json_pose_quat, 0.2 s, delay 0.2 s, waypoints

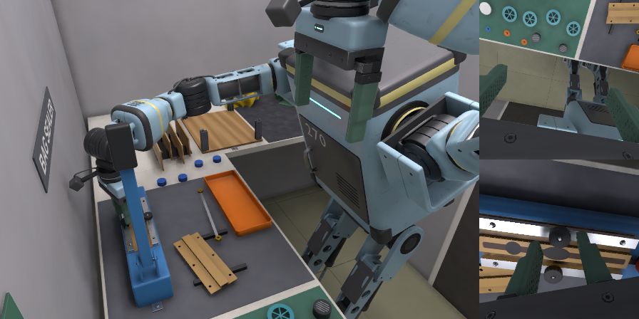R 621 -120 941, -1 0 -100, 38 -93 0, 39. L 335 289 1343, 0 0 -100, 0 -100 0, 110. Base. Camera 592 634 1529, -31 -79 -53, -93 37 -1
{"right": {"position": [0.621, -0.120, 0.941], "rotation": [0.001, 0.981, 0.193, -0.007], "gripper": 0.039}, "left": {"position": [0.335, 0.289, 1.343], "rotation": [0.000, -1.000, 0.000, 0.000], "gripper": 0.110}, "base": [0.000, 0.000, 0.000]}

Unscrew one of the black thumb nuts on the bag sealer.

{"right": {"position": [0.621, -0.120, 0.923], "rotation": [0.001, 0.981, 0.194, -0.004]}, "left": {"position": [0.335, 0.288, 1.344]}, "base": [0.000, 0.001, 0.000]}
